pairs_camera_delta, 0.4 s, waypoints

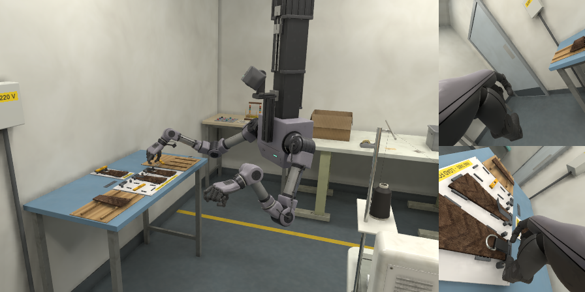R -437 113 2193, -26 89 38, -62 15 -77, 17, tips 15 25 109, 23 69 110, 5 43 73, -11 40 65, -27 38 58. L -30 252 1432, -44 89 7, 80 36 47, 23, tips 15 -20 108, 23 -72 109, 5 -44 74, -11 -40 66, -27 -37 60. Base. Camera 773, 1 -96 -28

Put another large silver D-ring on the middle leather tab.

R: position x=+44 y=-16 z=+65 rotation rx=-8.6 ry=+26.7 rz=-1.1 grip=+10 thumb thumb_x=+1 thumb_y=-7 thumb_z=-1 index index_x=+0 index_y=+6 index_z=+0 middle middle_x=+0 middle_y=+0 middle_z=+1 ring ring_x=+0 ring_y=+0 ring_z=+1 little little_x=+0 little_y=+0 little_z=+0 | L: position x=+0 y=+0 z=+0 grip=+1 thumb thumb_x=+0 thumb_y=+0 thumb_z=+0 middle middle_x=+0 middle_y=+0 middle_z=+0 ring ring_x=+0 ring_y=+0 ring_z=-1 little little_x=+0 little_y=+0 little_z=+0
